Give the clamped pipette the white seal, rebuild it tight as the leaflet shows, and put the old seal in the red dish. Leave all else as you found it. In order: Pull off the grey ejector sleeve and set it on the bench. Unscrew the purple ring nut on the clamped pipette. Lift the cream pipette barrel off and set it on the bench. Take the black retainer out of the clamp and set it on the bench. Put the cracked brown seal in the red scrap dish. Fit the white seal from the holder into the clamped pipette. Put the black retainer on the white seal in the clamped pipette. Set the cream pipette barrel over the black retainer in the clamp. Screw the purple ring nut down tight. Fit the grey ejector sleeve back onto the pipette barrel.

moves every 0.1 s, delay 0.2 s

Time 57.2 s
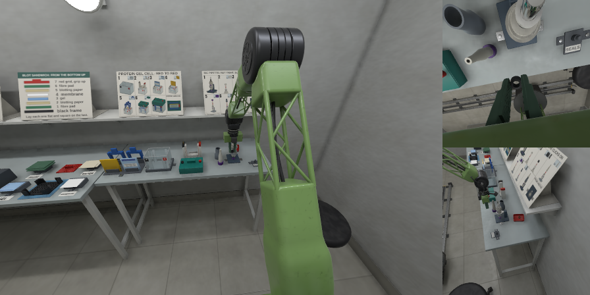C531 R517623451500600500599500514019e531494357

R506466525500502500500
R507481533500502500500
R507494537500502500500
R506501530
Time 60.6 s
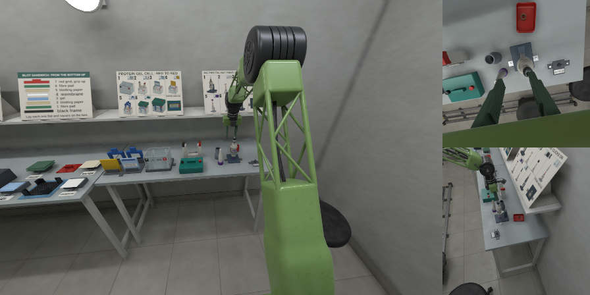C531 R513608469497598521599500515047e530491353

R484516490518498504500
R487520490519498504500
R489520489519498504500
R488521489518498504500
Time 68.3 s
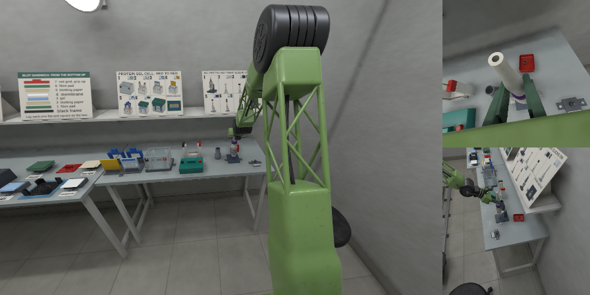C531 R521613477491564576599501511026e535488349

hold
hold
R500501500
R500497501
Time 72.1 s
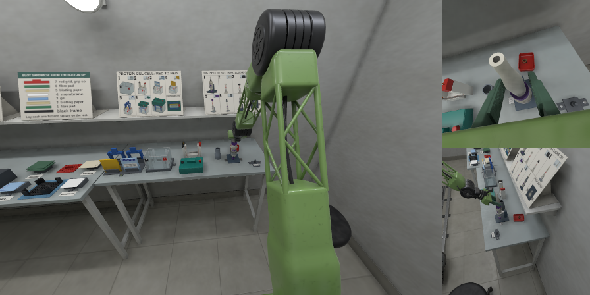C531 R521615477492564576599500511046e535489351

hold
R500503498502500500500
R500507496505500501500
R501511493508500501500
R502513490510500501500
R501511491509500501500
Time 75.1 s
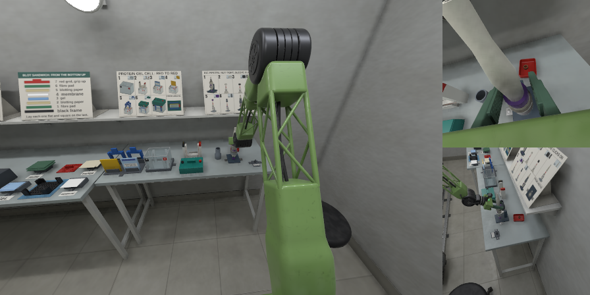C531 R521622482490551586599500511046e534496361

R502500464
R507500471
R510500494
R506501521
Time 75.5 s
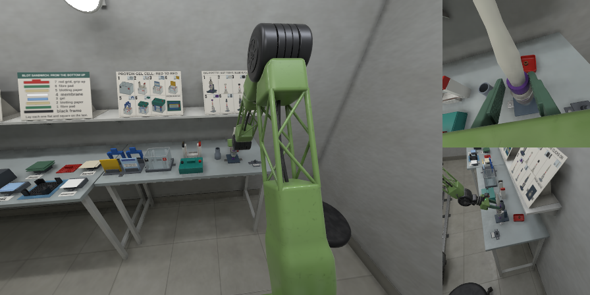C531 R521621472491550586599500511046e534492356

R498501537
R493501528
R490500506
R494499479
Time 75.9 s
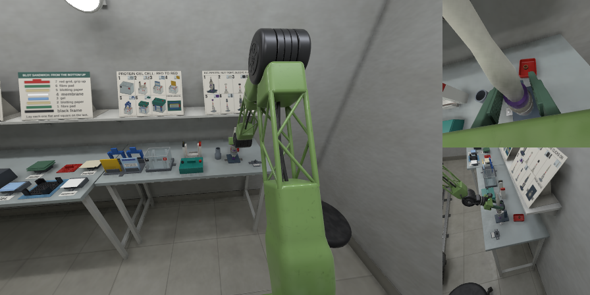C531 R521622482490551586599500511046e534496361

R502500463
R507500471
R510500494
R506501521
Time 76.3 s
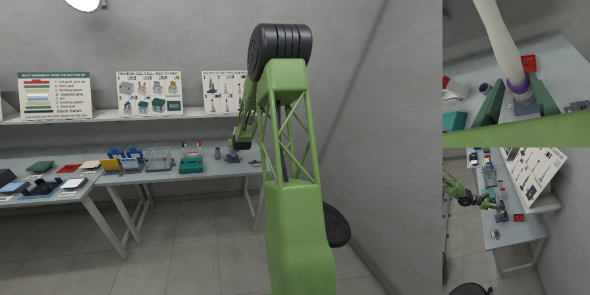C531 R522622472491550586599500511046e534493356

R498501537
R493501528
R490500505
R494499479
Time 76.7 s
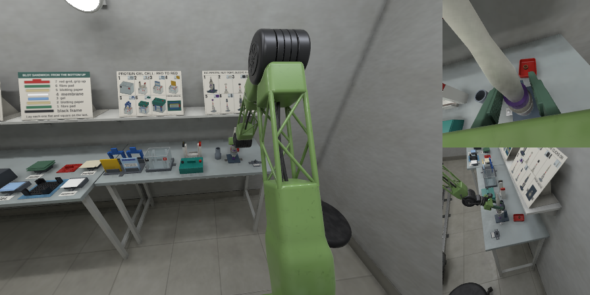C531 R520622483491550586599500511046e534496361

R501500463
R501500471
R499500490
hold
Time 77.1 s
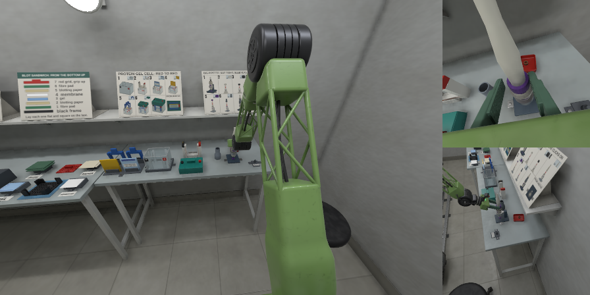C531 R521622472491550586599500511047e533493357

R498500499
hold
R499500499
R504500500
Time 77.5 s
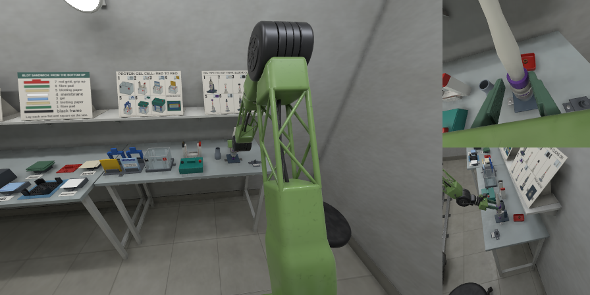C531 R521622472491550586599500510047e533493356

R509500504
R506500522
R498501537
R492501528
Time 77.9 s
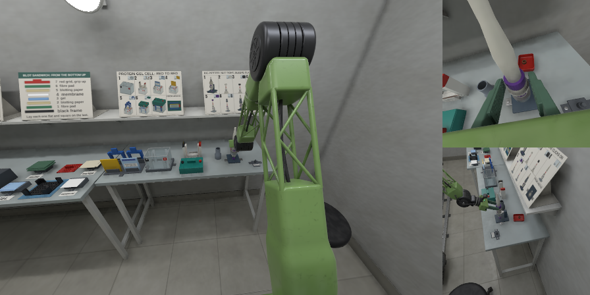C531 R523622476491550586599500511046e535494358

R490500505
R494499479
R501498464
R504490474
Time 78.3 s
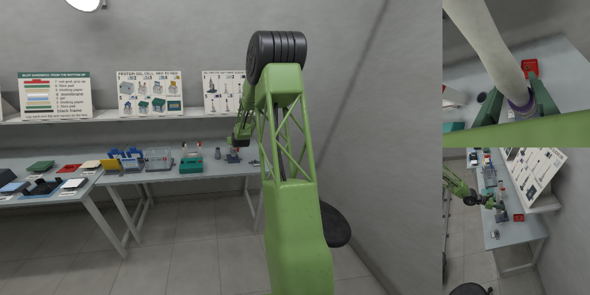C531 R520622477491550586599500511047e533495359

R505483495
R502486509
R499494514
R493500510
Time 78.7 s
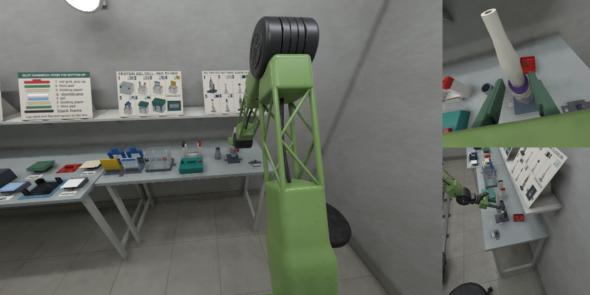C531 R521617475491550586599500511046e534491354

R490499502
R492500500
R500500500
R510501501
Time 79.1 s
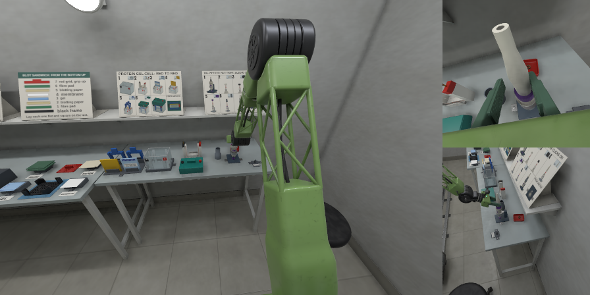C531 R518617477491550586599500511046e533492355

R520500502
R516500502
R503500500
R490500499
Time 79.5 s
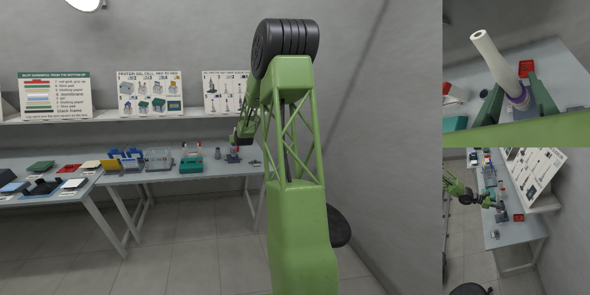C531 R524617477491550586599500511046e536492355

R481500498
R484500498
hold
R506500501
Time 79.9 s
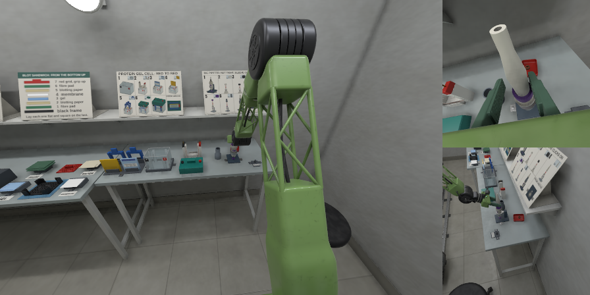C531 R519617477491550586599500511047e533492355

R513500502
R513500502
R507500501
R503500500
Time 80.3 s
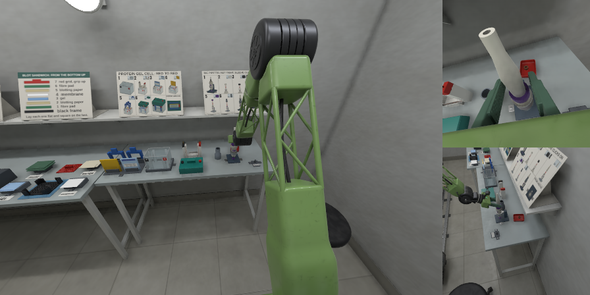C531 R523617477491550586599500511046e535492355

R502500500
R500500500
hold
hold
R501500500
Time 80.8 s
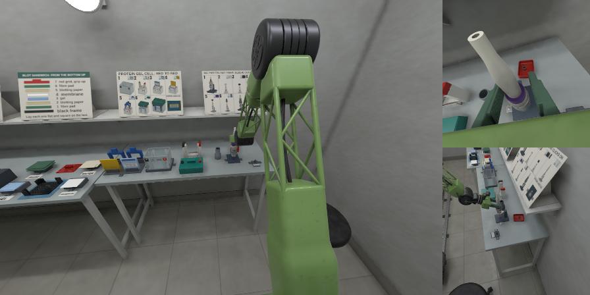C531 R523617477491550586599500511046e536492355

R500500500
R499500500
R500500500
hold
hold
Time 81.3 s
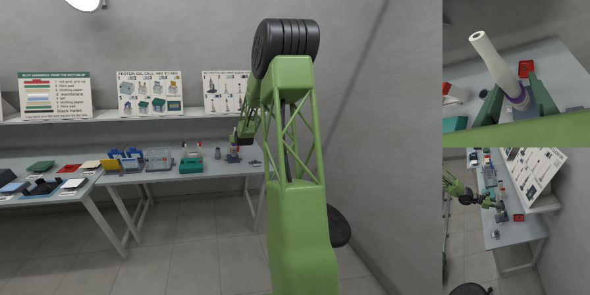C531 R523617477491550586599500511046e536492355

R498500499
R496501492
R495504485
R497511487
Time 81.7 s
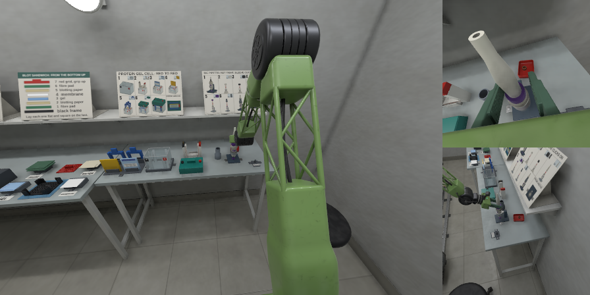C531 R523617477491550586599500511046e535491354

R499517493
R500513497
hold
R500500500
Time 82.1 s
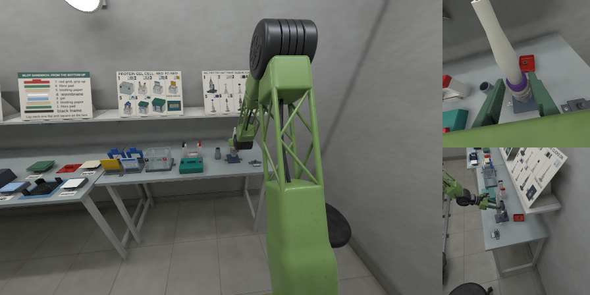C531 R522622472491550586599500511046e534492356

hold
R500499501
R500490502
R499482505
R499485510
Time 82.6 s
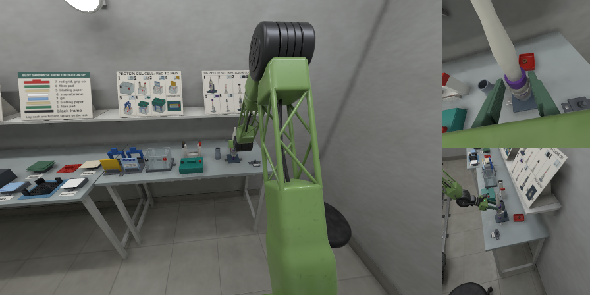C531 R522622472491550586599500511046e535492355

R499495515
R505500511
R510500504
R508500501
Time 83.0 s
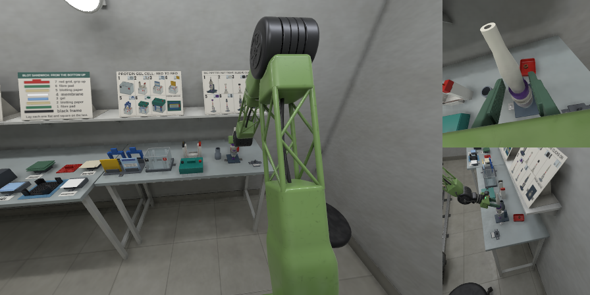C531 R522617477491550586599500511046e535492355

R500500500
R490500499
R480500498
R484500498
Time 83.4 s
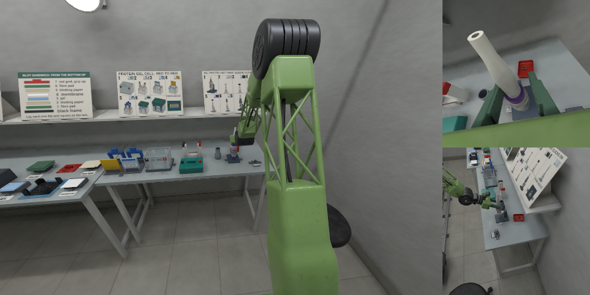C531 R523617477491550586599500511046e535492355

R496500499
R507500501
R513500502
R513500501
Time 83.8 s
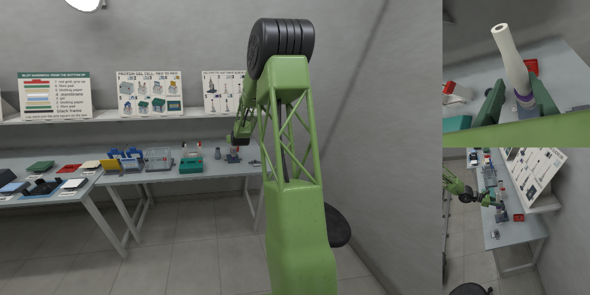C531 R519617477491550586599500511046e534492355

R507500500
R503500500
hold
hold
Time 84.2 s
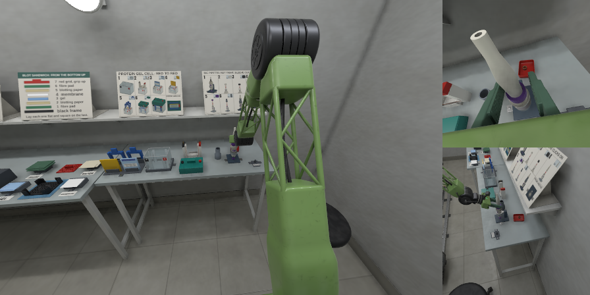C531 R523617477491550586599500511046e536492355

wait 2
R501500500
R500500500
hold
R500500500
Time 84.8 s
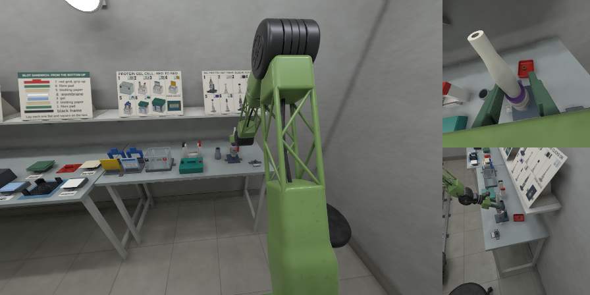C531 R523617477491550586599500511046e536492355

R501500501
R500500500
R498500498
R496501492
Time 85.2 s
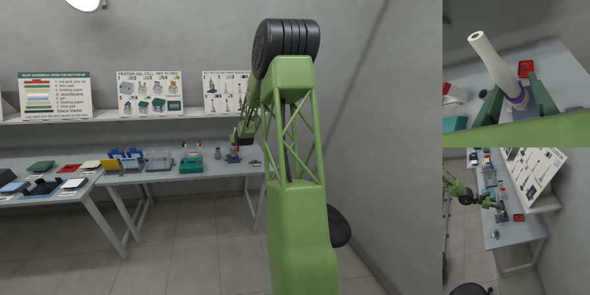C531 R524617477491550586599500511046e536492355

R494504486
R496511487
R499517493
R501513497
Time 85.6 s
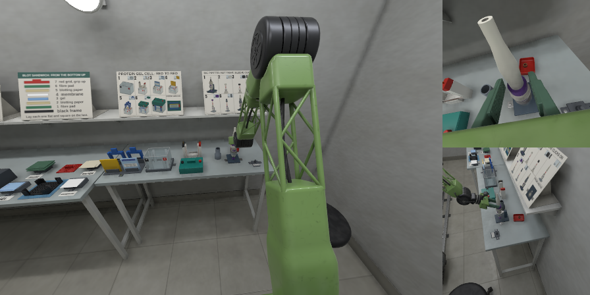C531 R522620472491550586599500511046e535491354

R500504499
hold
hold
R503500500
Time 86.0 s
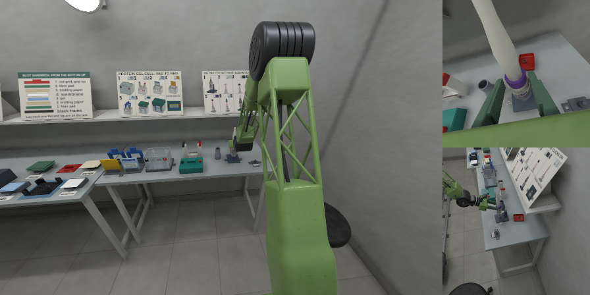C531 R522622472491550586599500511046e534493356

R506500504
R502500522
R497500537
R493501528
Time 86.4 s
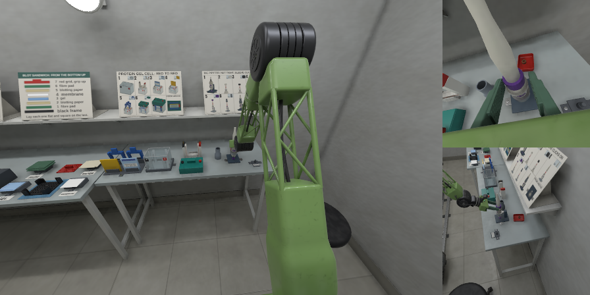C531 R523622476490550586599500511046e535494359

R490500505
R494499479
R502500463
R504500470
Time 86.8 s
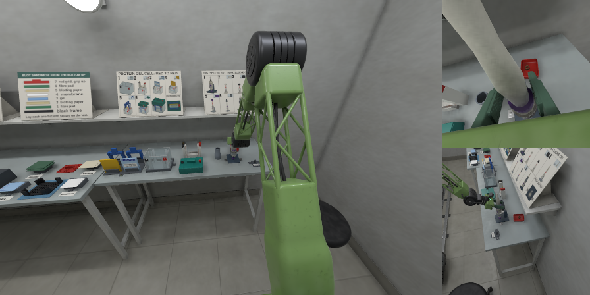C531 R520622479491550586599500511047e533495360

R505501488
R504500497
R502499500
hold
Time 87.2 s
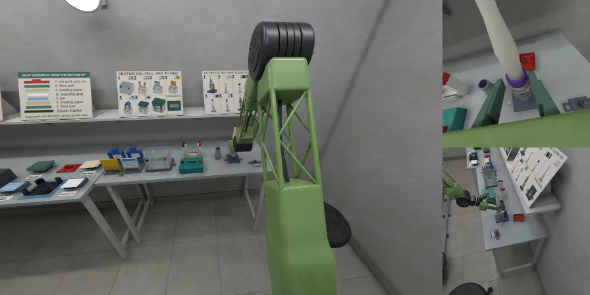C531 R522622471491550586599500511046e534492356

hold
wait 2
R499500505500498500500
R498500509500495500500
R498500511500494500500
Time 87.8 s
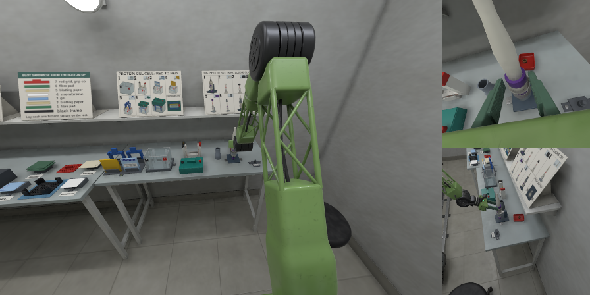C531 R522622472490550586599500511046e535493357

R498499509500495500500
R499500505
R500500502
hold
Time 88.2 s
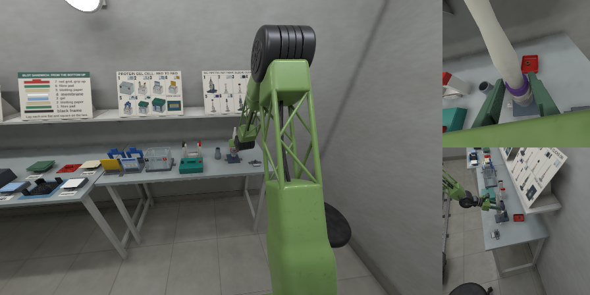C531 R521622476484550585598500519046e536494359

R500500500500500500479
hold
hold
hold
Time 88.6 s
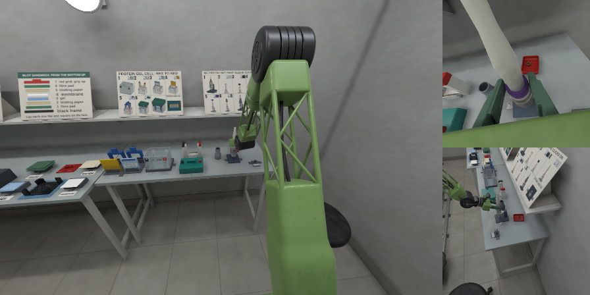C531 R521622476484550585598500519039e536494359

hold
hold
R500500500500501500500
R501500500500504500500
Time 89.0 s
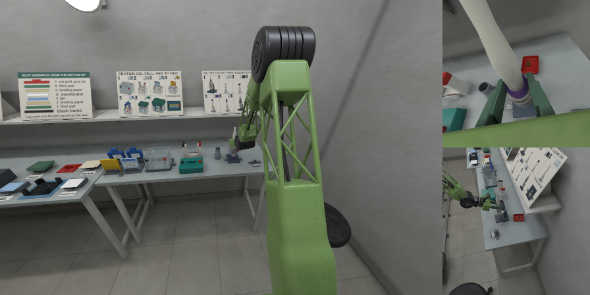C531 R521622476484550585598500518039e536494359

R501500500500507500500
R502500500500510500500
R502500500500511500500
R501500500500510501500
R501500500500507501500
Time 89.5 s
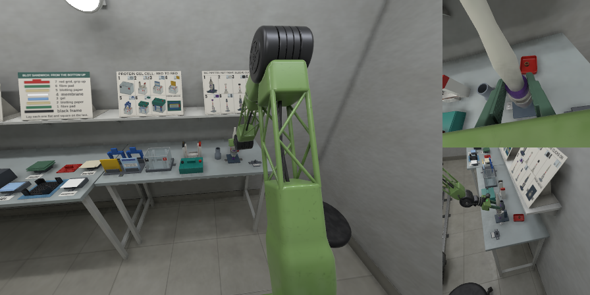C531 R522622476491550586599500511039e534494358

hold
hold
R500500500500503500515
hold
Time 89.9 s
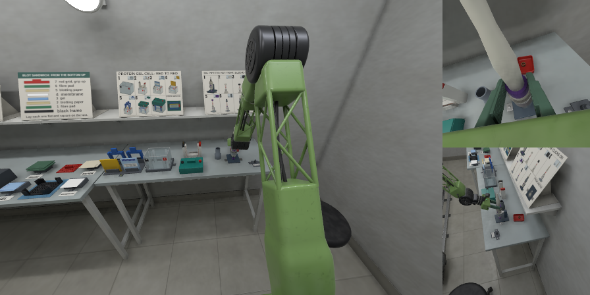C531 R522622476496550586600500505039e532494358

hold
hold
hold
hold
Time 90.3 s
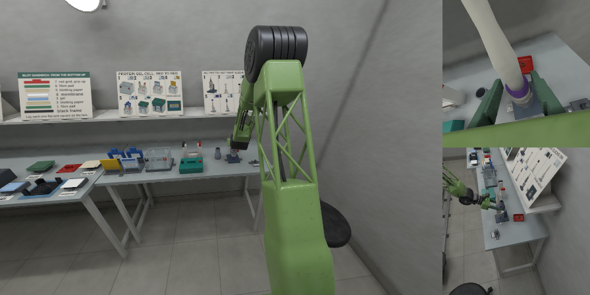C531 R522622476498550586600500503054e532494358

R501499492497498500500
R501498483494497500500
R501496474490495500500
R497498471485494499500
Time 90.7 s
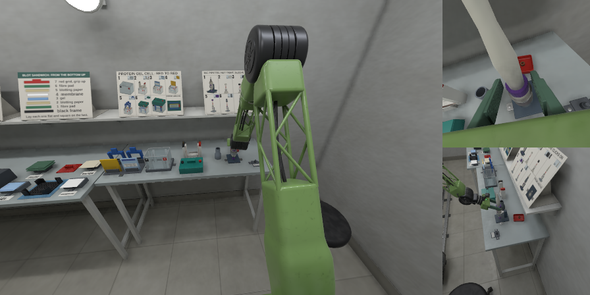C531 R522622473496554584600500505054e533492355

R490499476483494498500
R481501485483495498500
R476503492482496497500
R474502494482496497500
